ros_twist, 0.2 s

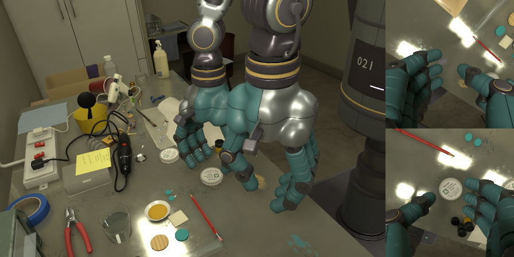R 638 -68 68, 6 5 -100, 43 -90 -2, 64, tips 0 -48 232, 37 44 235, 0 45 234, -37 44 234. L 624 168 167, 0 0 -100, 64 -77 0, 33, tips 0 32 232, 37 -29 235, 0 -29 235, -37 -29 235. Camera 898 536 610, -28 -79 -55, -91 40 -10

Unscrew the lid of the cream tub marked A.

right_twist: {linear: {x: -0.039, y: -0.022, z: 0.024}, angular: {x: 0.17, y: -0.24, z: 0.08}}
right_gripper: {position: 0.043}
right_thumb: {thumb_x: 0.000, thumb_y: 0.027, thumb_z: 0.000}
right_index: {index_x: 0.000, index_y: -0.029, index_z: 0.000}
right_middle: {middle_x: 0.000, middle_y: -0.027, middle_z: 0.000}
right_ring: {ring_x: 0.000, ring_y: -0.027, ring_z: 0.000}
left_twist: {linear: {x: -0.004, y: 0.005, z: 0.002}, angular: {x: 0.00, y: 0.00, z: 0.00}}
left_gripper: {position: 0.033}
left_thumb: {thumb_x: 0.000, thumb_y: 0.000, thumb_z: 0.000}
left_index: {index_x: 0.000, index_y: 0.000, index_z: 0.000}
left_middle: {middle_x: 0.000, middle_y: 0.000, middle_z: 0.000}
left_ring: {ring_x: 0.000, ring_y: 0.000, ring_z: 0.000}
